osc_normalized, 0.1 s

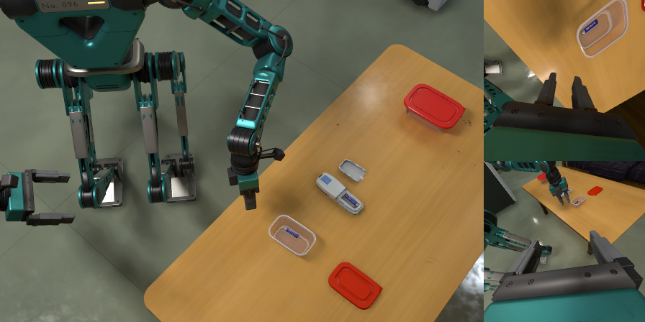R 467 -48 302, -16 85 -49, 98 18 -2, 94. L 403 369 105, 23 6 -97, 97 6 24, 32. Camera 1059 308 1367, -52 3 -85, 8 100 -1

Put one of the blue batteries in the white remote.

[0.000, 0.000, 0.000, 0.000, 0.000, 0.000, -1.00, 0.046, 0.085, -0.002, 0.196, 0.049, -0.244, 0.31]
